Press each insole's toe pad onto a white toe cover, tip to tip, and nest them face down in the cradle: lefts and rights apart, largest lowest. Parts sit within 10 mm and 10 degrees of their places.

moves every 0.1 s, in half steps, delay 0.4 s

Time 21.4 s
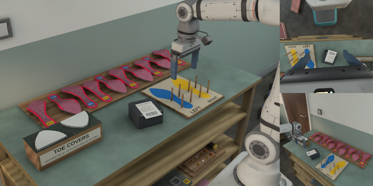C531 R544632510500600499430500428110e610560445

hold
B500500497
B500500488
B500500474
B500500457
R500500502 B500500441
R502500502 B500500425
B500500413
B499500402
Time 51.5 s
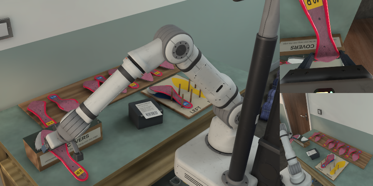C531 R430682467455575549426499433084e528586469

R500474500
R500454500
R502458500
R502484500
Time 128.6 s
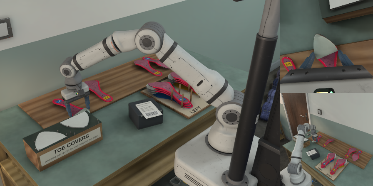C531 R441700546505600507424509435074e518595519

hold
R500498500500500500500
R500500500500500500518
hold
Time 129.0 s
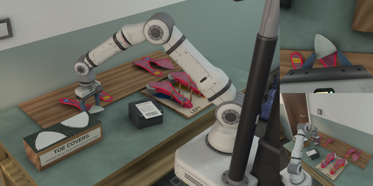C531 R449700550504600508434509425071e521592520

hold
hold
hold
hold
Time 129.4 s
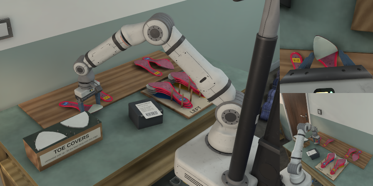C531 R449700550505600508434509425087e521592520

R500504500502510500500
R500506500504518499482
R500506500504514499500
R502504500
hold
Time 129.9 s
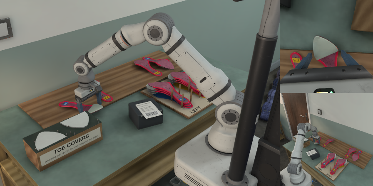C531 R449700550505600508434510426096e521592520

R504502501500500500500
R515502501
R529502502
R537500503
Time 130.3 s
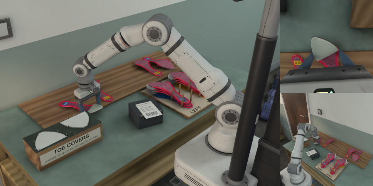C531 R449701550506599510428511432080e520593520

R535498503500500500517
R523500501
hold
hold
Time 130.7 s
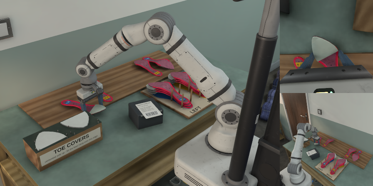C531 R453701550506599510428511432079e522591520

hold
hold
R496502501516500507500
R494504501529500514500
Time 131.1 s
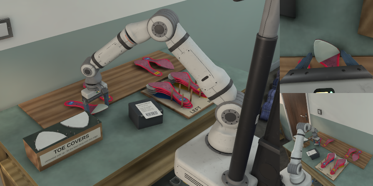C531 R456701551505599510428511432096e525588520

R494504499537500519500
R492502500532498518500
R494502501521498512500
hold
hold
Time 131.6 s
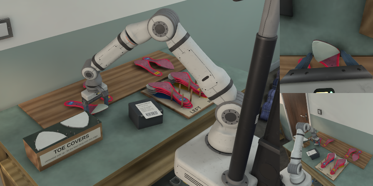C531 R456702551500597523427515434096e526586515

R500500500500500500481
hold
hold
hold
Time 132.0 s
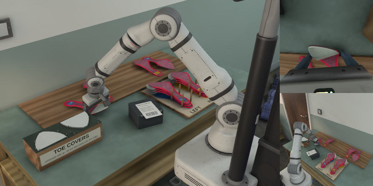C531 R455702551492593535426518435096e526585513

hold
hold
hold
hold
